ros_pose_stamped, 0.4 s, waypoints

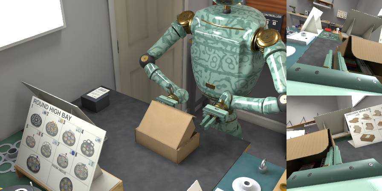R 503 -75 122, 100 4 6, 4 -100 -2, 2. L 453 188 129, 99 7 -15, 8 -100 1, 14. Base. Camera 1475 885 1000, -59 -63 -50, -71 70 -4
right_pose: {position: {x: 0.5029, y: -0.0749, z: 0.1216}, orientation: {x: -0.687, y: -0.008, z: -0.727, w: 0.020}}
right_gripper: {position: 0.0020}
left_pose: {position: {x: 0.4534, y: 0.1876, z: 0.1291}, orientation: {x: -0.757, y: -0.030, z: -0.652, w: 0.023}}
left_gripper: {position: 0.0142}
base: {forward: 0.0000, left: 0.0000, turn_left: 0.000}

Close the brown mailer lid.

right_pose: {position: {x: 0.5037, y: -0.0755, z: 0.1207}, orientation: {x: -0.688, y: -0.007, z: -0.725, w: 0.016}}
right_gripper: {position: 0.0000}
left_pose: {position: {x: 0.5072, y: 0.1965, z: 0.1753}, orientation: {x: -0.877, y: -0.035, z: -0.480, w: 0.018}}
base: {forward: 0.0000, left: 0.0001, turn_left: 0.001}
